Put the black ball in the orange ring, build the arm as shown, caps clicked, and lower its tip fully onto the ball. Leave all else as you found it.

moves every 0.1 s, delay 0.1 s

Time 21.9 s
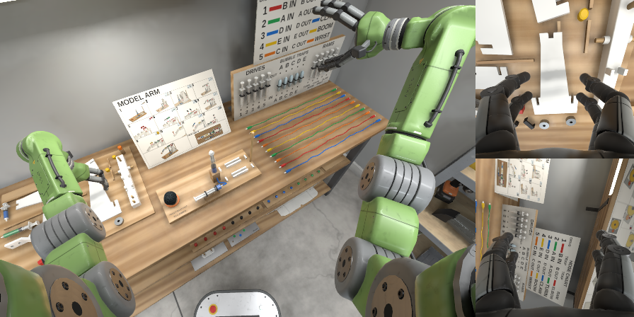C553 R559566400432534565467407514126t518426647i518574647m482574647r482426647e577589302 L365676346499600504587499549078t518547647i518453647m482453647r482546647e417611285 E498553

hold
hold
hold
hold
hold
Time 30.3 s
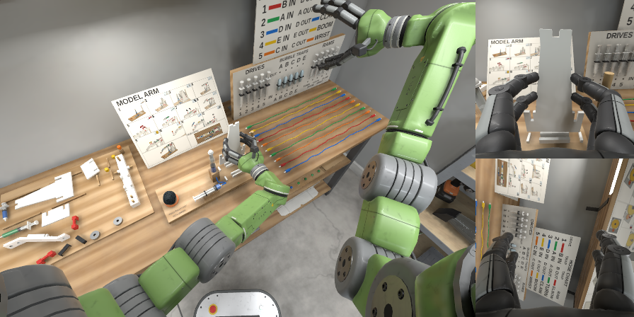C553 R559565400432534565467407514126t518426647i518574647m482574647r482426647e576588301 L498651384447500585585507553048t518531646i518468646m482463646r482536646e485616279 E498553

hold
hold
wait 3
L498499499
L497499498
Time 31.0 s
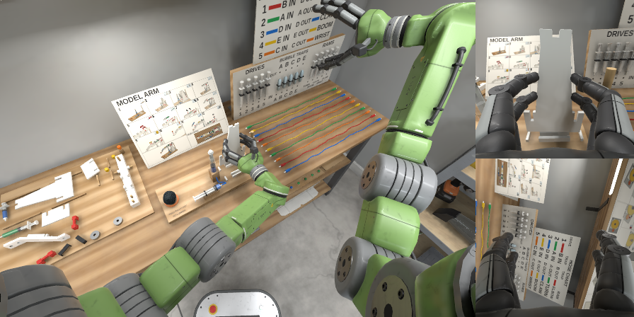C553 R559565400432534565467407514126t518426647i518574647m482574647r482426647e576588301 L498652384447500585585506553048t518531646i518468646m482463646r482536646e485617279 E498553

hold
hold
hold
Lt500489498i500516496m500517497r500483497
L499501499t500486496i500521494m500522495r500478495
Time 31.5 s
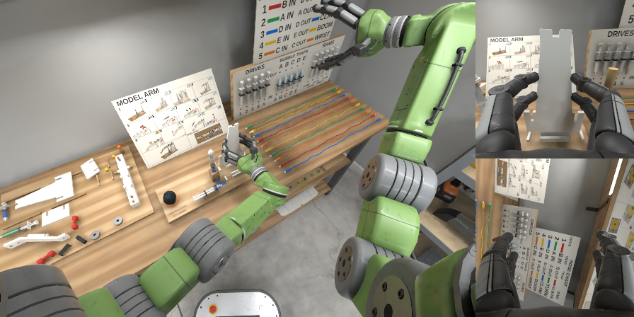C553 R559565400432534565467407514126t518426647i518574647m482574647r482426647e576588301 L498652384447500585585506553047t518531646i518468646m482463646r482536646e485617279 E498553

L498504499t500485496m500523495r500477495
L498505500501501501500i500521494
L498504499e500505502
L499503497m500523495e500506500
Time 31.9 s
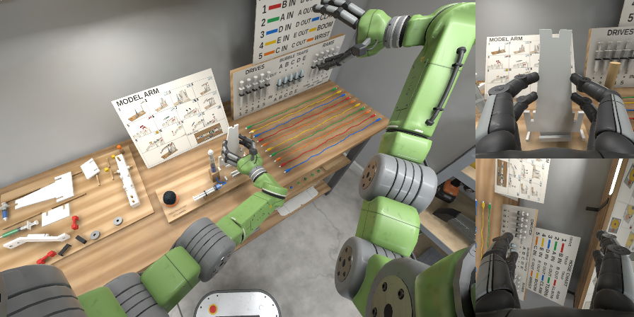C553 R559565400432534565467407514126t518426647i518574647m482574647r482426647e576588301 L497654384448499585585507552047t518531646i518468646m482463646r482536646e485617279 E498553

L501501495
L502501494
hold
L498500500
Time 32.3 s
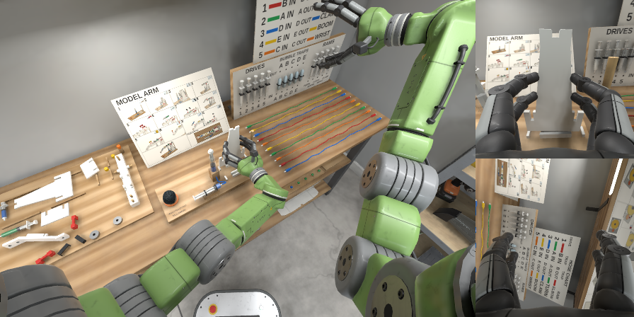C553 R559564400432534565467407514126t518426647i518574647m482574647r482426647e576587302 L498654382448499585585507552047t518531646i518468646m482464646r482536646e485618278 E498553

L497500503
L496500504
L497500502
L499500499
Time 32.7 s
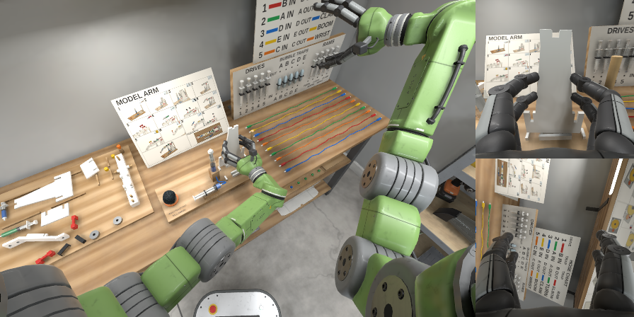C553 R559564400432534565467407514126t518426647i518574647m482574647r482426647e576587302 L497654384448499585585507552047t518531646i518468646m482464646r482536646e485618279 E498553

L500500496
L500501496
L500502498
L501502500
